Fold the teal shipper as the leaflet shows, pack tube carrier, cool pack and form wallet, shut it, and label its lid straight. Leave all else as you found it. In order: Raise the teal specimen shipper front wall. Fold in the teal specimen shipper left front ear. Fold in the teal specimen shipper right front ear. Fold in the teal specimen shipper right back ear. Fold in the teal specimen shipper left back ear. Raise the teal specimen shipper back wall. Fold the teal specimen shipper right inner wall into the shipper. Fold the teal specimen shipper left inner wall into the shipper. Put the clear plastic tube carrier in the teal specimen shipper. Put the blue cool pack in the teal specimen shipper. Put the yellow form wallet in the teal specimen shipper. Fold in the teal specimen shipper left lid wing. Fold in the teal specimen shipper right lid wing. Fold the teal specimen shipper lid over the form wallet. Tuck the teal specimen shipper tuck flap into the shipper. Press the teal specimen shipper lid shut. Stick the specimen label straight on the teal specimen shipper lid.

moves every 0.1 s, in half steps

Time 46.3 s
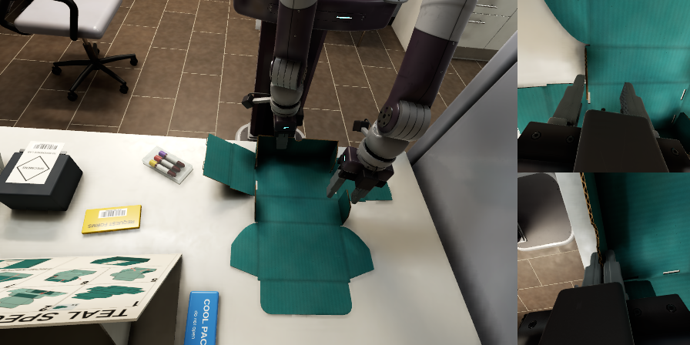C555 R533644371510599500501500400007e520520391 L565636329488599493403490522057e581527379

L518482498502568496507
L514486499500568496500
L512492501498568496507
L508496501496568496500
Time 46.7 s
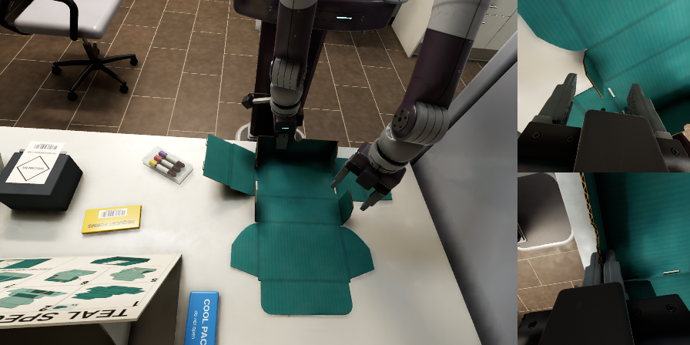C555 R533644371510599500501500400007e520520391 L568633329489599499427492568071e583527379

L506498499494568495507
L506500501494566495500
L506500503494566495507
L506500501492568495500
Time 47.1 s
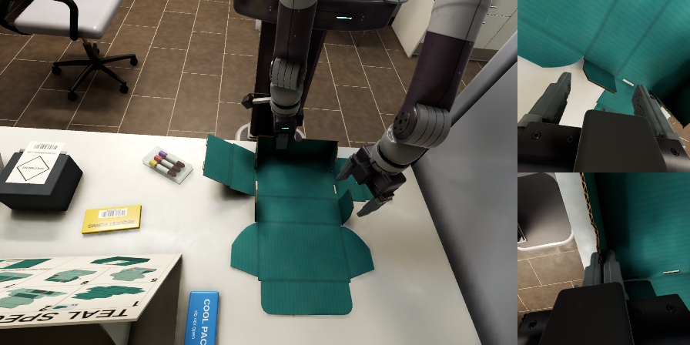C555 R533644371510599500501500400007e520520391 L570633328492600501470497595085e583528378

L504500500492562497508
L502500500496538498500
hold
L500498502500502500500
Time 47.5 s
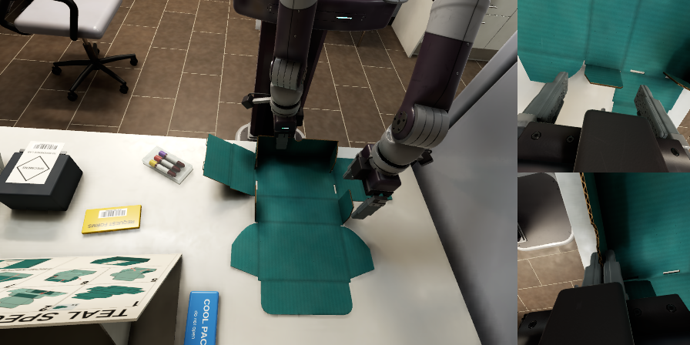C555 R533644371510599500501500400007e520520391 L570634328493600500500500600093e583529378

hold
hold
R502508500508500501500 L500528502
R500514498514500499500 L500558504500498500500
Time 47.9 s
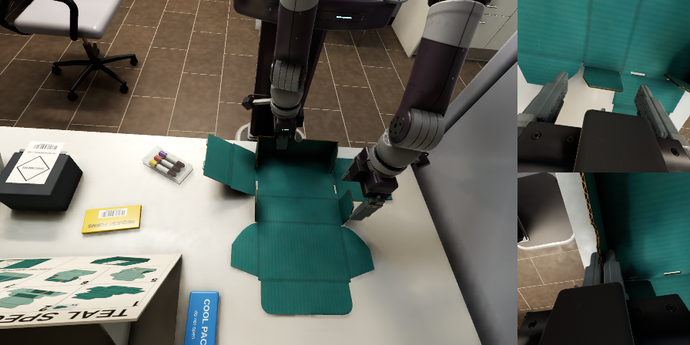C555 R533644371510599502501502400007e521520390 L570636328493600500500500600093e583531378

R500514498512500499500 L502568502
R500516502 L502562504
L499536514
L499506524
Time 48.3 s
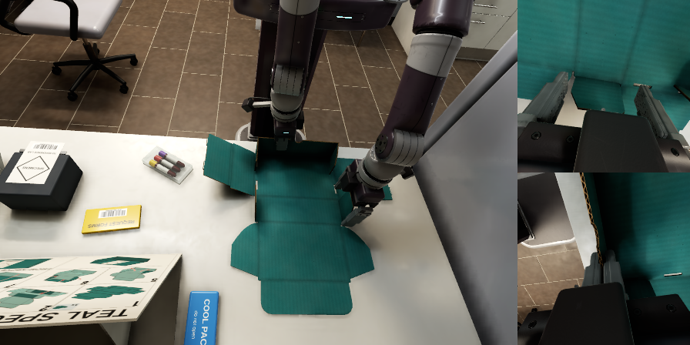C555 R533644371510599506501506400007e520521388 L571649330493600500500500600093e582540377

L499482528
L499470528
L498470534
L498470538
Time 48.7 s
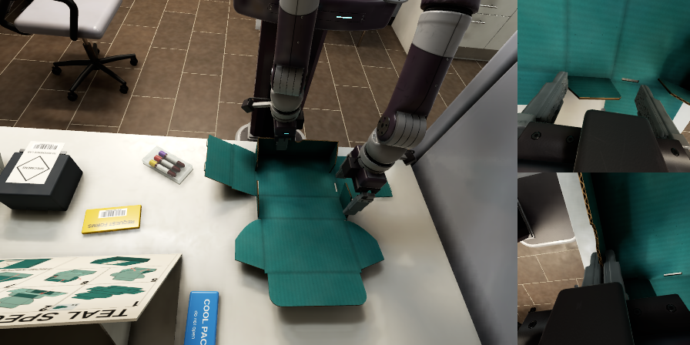C555 R533644371510599507502507400007e520521388 L571643336493600499500501600094e582531378

L500474542
L499480544
L499488550
L498494554
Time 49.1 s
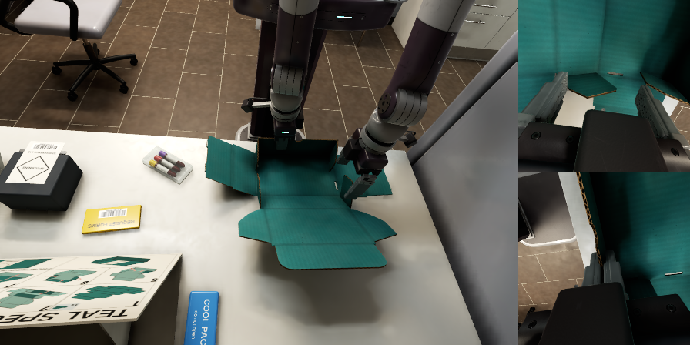C555 R533644371511599507503507400007e520521388 L570637344493600497500503600094e582522382

L498498554
L500506554
L500516554
R500514502500506502521 L501526550510498501486
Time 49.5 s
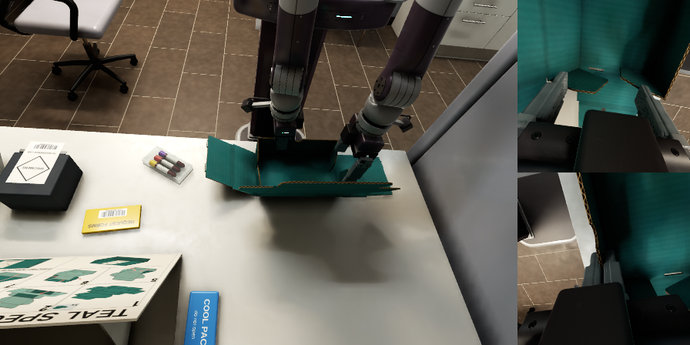C555 R533644371511599506503506400007e520521388 L570636353493600495500505600093e581517385

L500528534
R500514500502504500500
hold
R500492500
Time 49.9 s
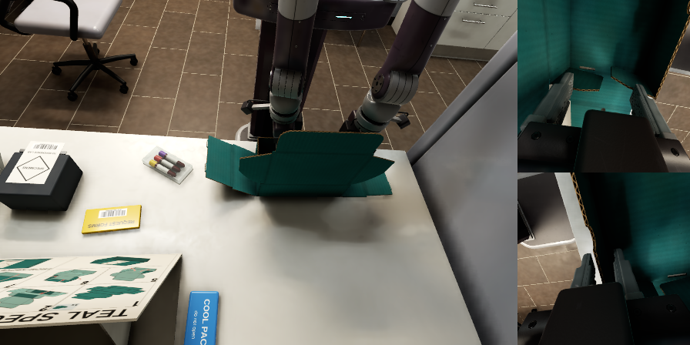C555 R533646371511599507501507400028e520523387 L570637355493600497499503600079e581516385

R494460499494500501500
R486428499490504501504
R474428495498520498500
R461442492509536495500
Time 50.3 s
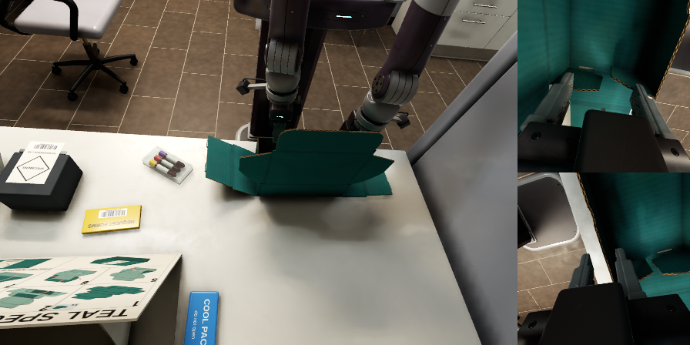C555 R529633371512599503491504401032e517511392 L570637356493600498499502600079e581516385

R451458487515550494500
R445468484521560492495
R443474484523564492500
R443478484521564490495
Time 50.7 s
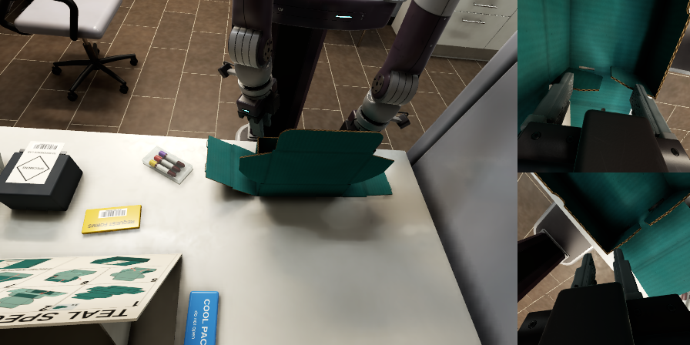C555 R516625368521597510449520416022e504506391 L570637356493600498499502600079e581516385

R440484482518562486500
R432490477516560482478
R423502472510560477500
R417512467507560473500
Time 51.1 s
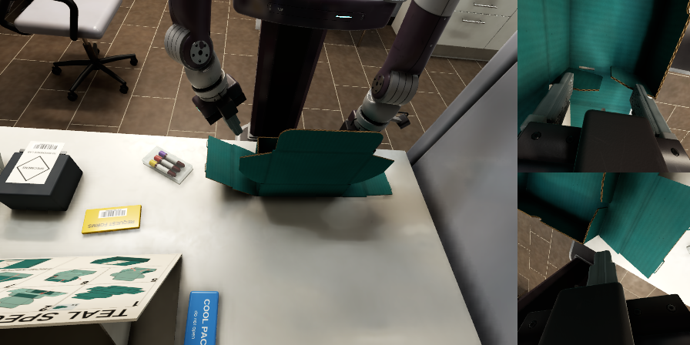C555 R500624363541591505421538451000e487509390 L570637356493600498499502600079e581516385

R413516467505560470500
R411516465503560472500
R411516465503560472500 L502522502504500500500
R417514467503556474500
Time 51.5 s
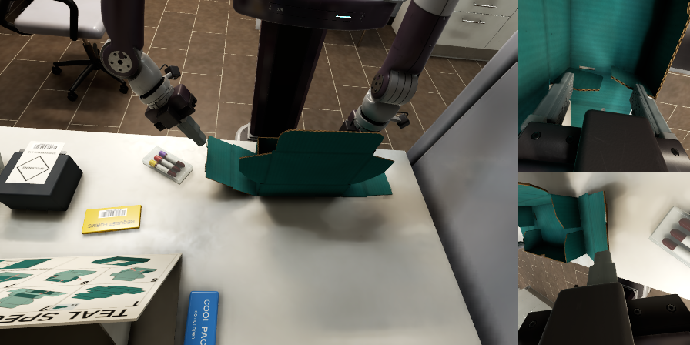C555 R480628355559580485419558490000e465520393 L570637355493600497499503600079e581516385

R450508479502534484500 L502522504
R487504493500512496500
hold
hold
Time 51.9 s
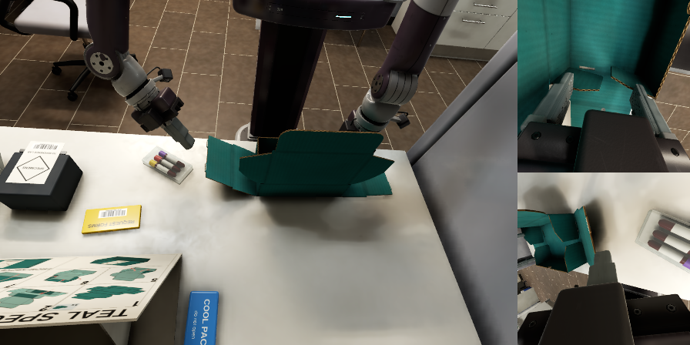C555 R476629354560577480421562499000e460524395 L570637355493600497499503600079e581516385

R502500498
hold
R502500496
R505500494
R507500495
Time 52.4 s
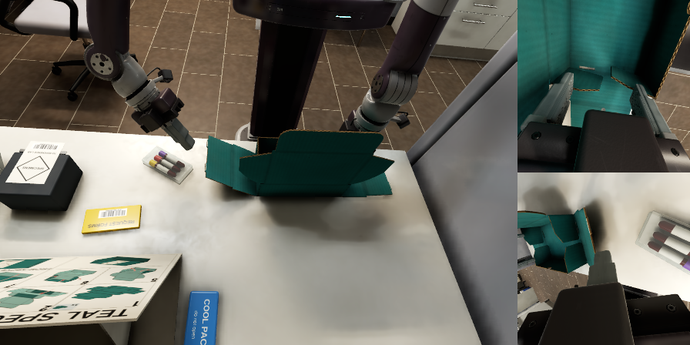C555 R476629353560577480421561499000e460524394 L570637355493600497499503600079e581516385

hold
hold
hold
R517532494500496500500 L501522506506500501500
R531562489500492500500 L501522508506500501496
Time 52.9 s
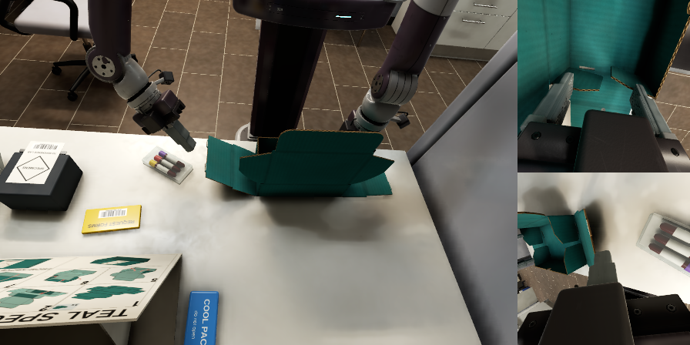C555 R478632352561577481421561498000e461527393 L570637356493600498499502600079e581516385

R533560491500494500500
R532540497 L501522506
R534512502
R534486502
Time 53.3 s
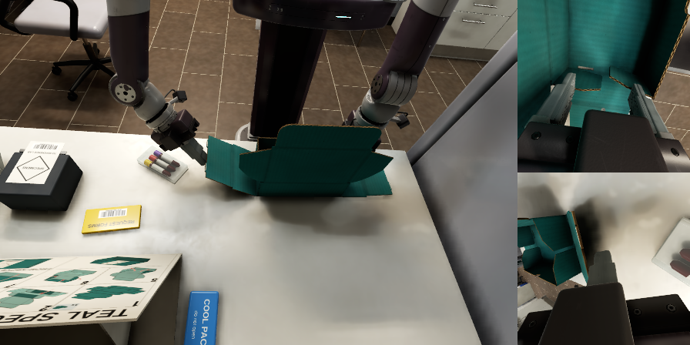C555 R485641352561577482421562496000e464534389 L570637356493600498499502600074e581516385

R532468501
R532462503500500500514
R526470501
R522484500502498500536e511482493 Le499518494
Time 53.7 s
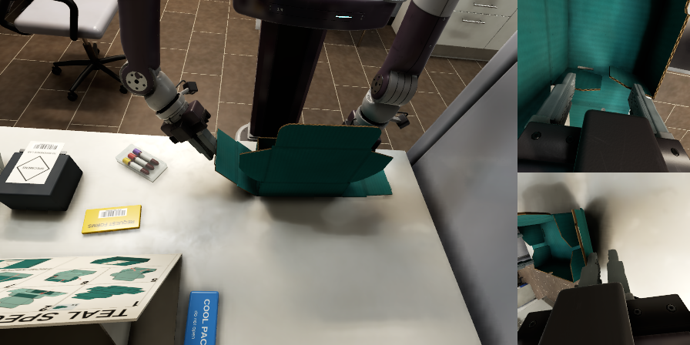C555 R491634352561577482421561496014e468527390 L570637356493600498499502600074e581516385

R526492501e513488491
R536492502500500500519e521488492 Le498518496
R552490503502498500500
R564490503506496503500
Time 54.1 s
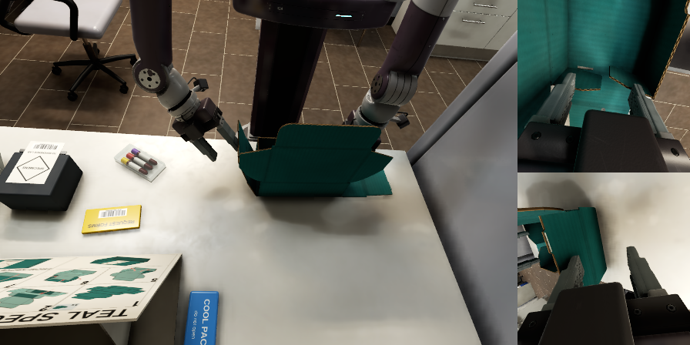C555 R499632352561577483421561496060e473523388 L570637356493600498499501600074e581517386

R564492501510494505500
R560498502513490507500
R556506502514488518500
R554514502515490530500
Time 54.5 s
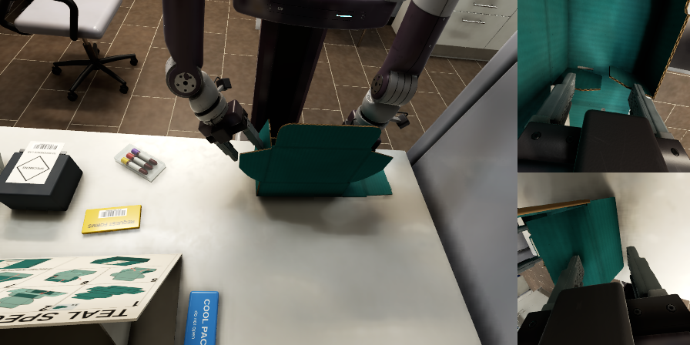C555 R510631353557582493418557496060e485520385 L570637356493600499499501600074e581517386

R546520503514492544500
R534524504508496555500
R524520503502498559500 L502522504504500502500
R516514500498500554500
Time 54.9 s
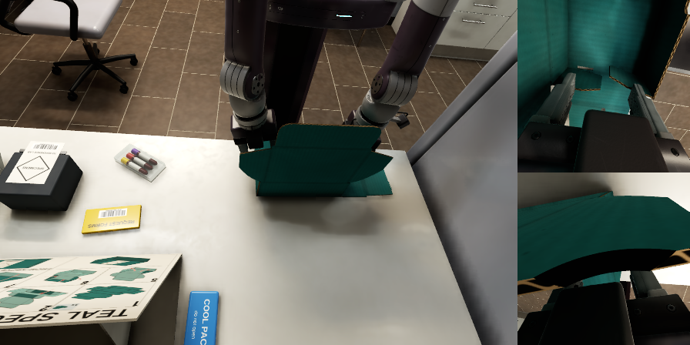C555 R519636354520598502402520494060e505516383 L570637356493600499499501600074e581517386

R509516495488502541494
R503526486464502518500
R502530480446502498494
R496530477439502492500
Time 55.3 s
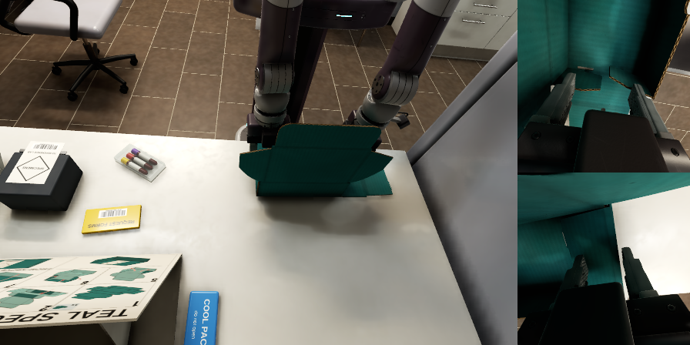C555 R521641352504597478400503495048e514518384 L570637356493600498499502600074e581517386

R488530477440502498492
R484534476444500512500
R482528482455500523486
R485512492476500518500
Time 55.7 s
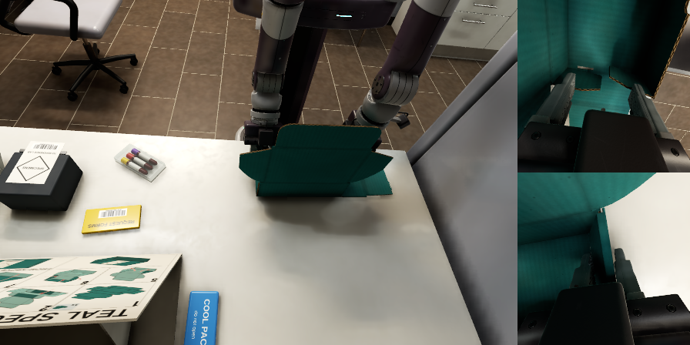C555 R519646348502583444400498494030e518530382 L570637356493600498499501600074e581516386

R502500500508500497470 L500500500500500500500
L500500500
hold
hold
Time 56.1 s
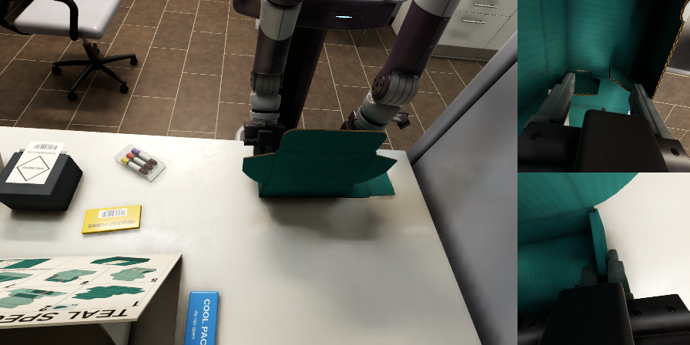C555 R520646347504582444400501494014e516529382 L570637356493600499499501600075e581516386

hold
hold
R498502504502500504508 L504498500500494500500
L508494501500490500500
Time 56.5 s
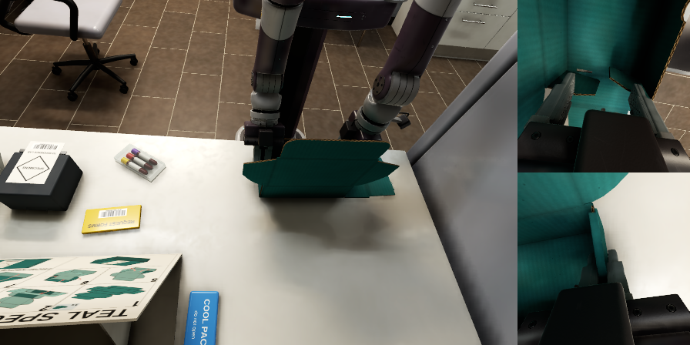C555 R520646347503583444400500494013e517529382 L571637356493600499497501600075e581516386

L510496503500494500500
R500500502500500502508 L510500501
L506506501
L502510500
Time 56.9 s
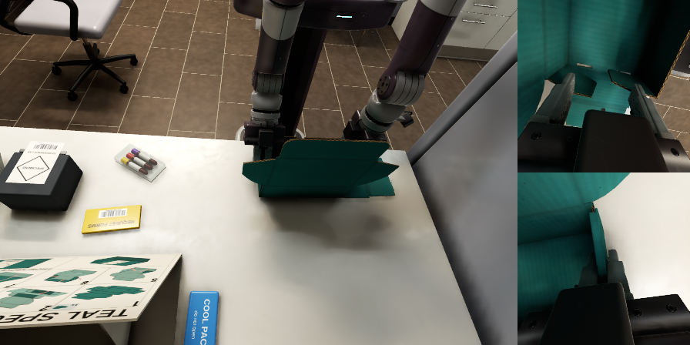C555 R519646347502583444400499494014e517529382 L572636356493600499494500600075e582516386

L502512502
L502516504
R498502500498500504500 L501518506
R496502498495500506500 L501518508502500500497
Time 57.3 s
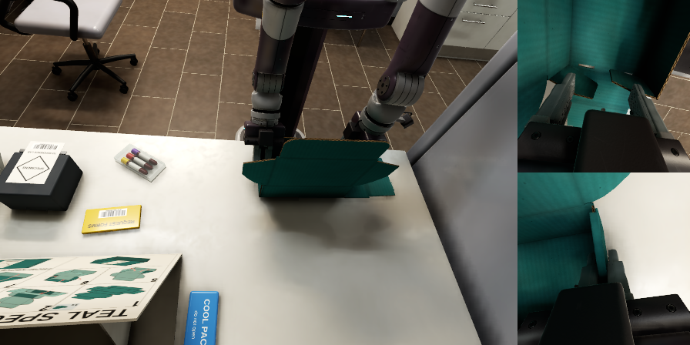C555 R519646347502582443400498494014e517529382 L572637355493600498494501600074e582516385

R496504498493500507500 L501518510
R496504498493500507508 L501518510
R496506498493500507500
R496506498493500507500 L501520512502500500497
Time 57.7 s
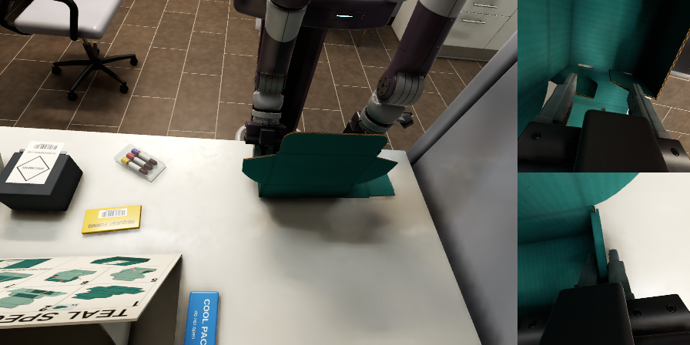C555 R519646347499580440400494494016e519531382 L572637355492600498494501600071e582516385

R496506498495500506508
hold
R496506498500500502508
hold
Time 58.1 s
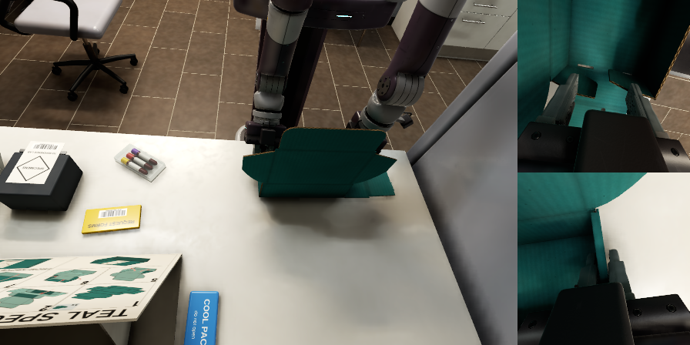C555 R519647347498579438401492494016e520532382 L572637355492600498494501600067e582516385

hold
hold
hold
hold
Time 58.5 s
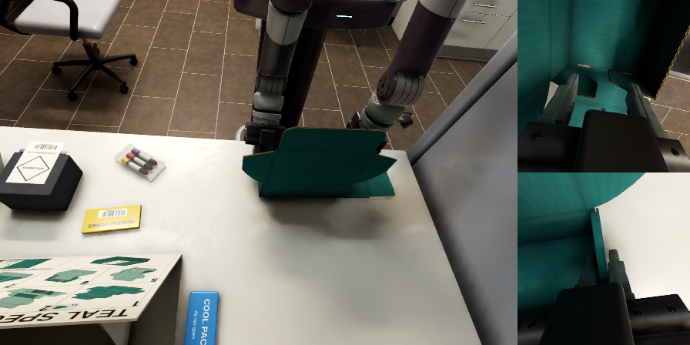C555 R519647347498579438401492494016e520532382 L572637355492600498494501600067e582516385

R498504500
R498512502
R498520504
R498522504
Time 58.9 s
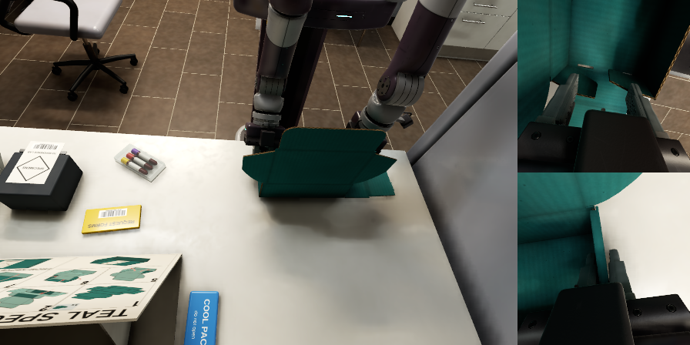C555 R519648347498579438400492494017e520533382 L572637355492600498494501600066e582516385

R498522504
R498524504500500502508
R498526502
R498526502
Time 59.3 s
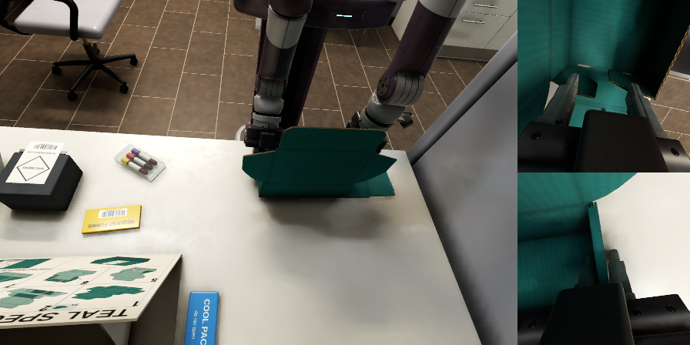C555 R519649347497580440400492494017e520534382 L572637355492600498494501600066e582517385

hold
L501518510502500498500
hold
hold
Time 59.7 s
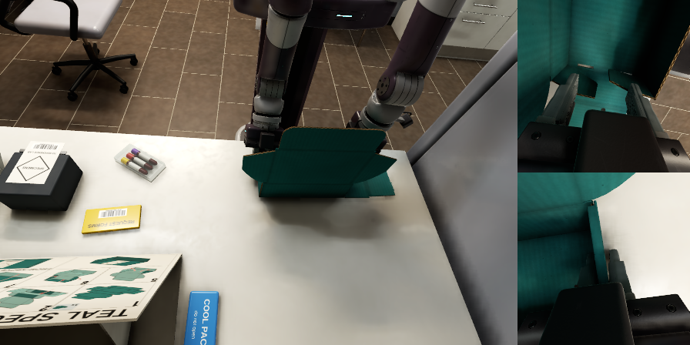C555 R519650347497581442400492494017e520533382 L572637355493600498494501600066e582517385

hold
R498514500492498501490 L503490508
R498506500 L505466507
L502466498498502500500
